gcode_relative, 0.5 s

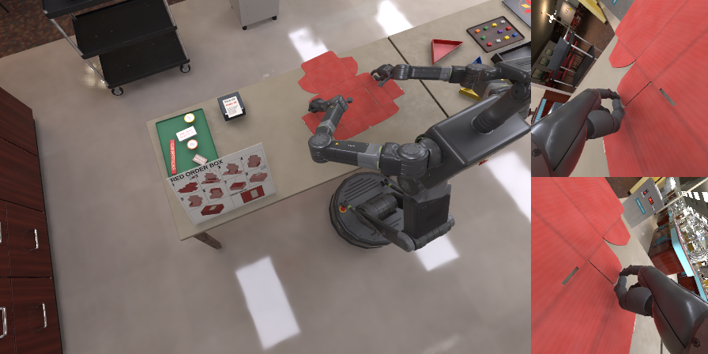R 547 -218 11, 1 -25 -97, 100 1 0, 0, tips 33 78 95, 27 111 121, 5 40 64, -10 37 58, -22 38 55. L 536 219 11, 0 24 -97, -100 -2 -1, 0, tips 32 -78 94, 28 -111 121, 6 -40 64, -10 -38 59, -22 -38 54. Base. Camera -109 812 1309, 32 -14 -94, -46 -89 -3

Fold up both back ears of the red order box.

T1 G91 G1 X-0.6 Y-0.3 Z-3.7 A15.7 B0.0 C0.3 S0.0
T1 M100 (index) 1.3 -0.5 0.3
T2 G91 G1 X0.5 Y1.1 Z-2.3 A-15.6 B-0.2 C0.1 S0.0
